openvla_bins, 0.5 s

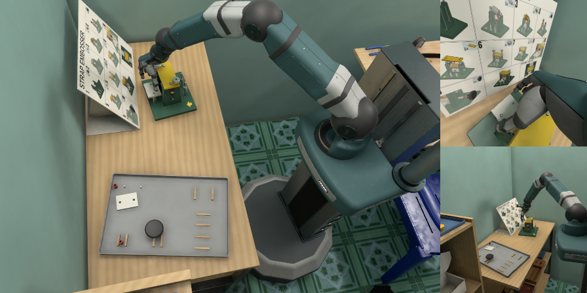R -262 -238 1221, -8 72 69, -63 -57 53, 52, tips 15 1 124, 15 93 125, 6 43 74. Base. Camera 1083, 8 -49 -87

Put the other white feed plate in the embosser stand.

122 187 79 149 99 82 140 128 128 128 128 128 128 128 128 128 128 128 128
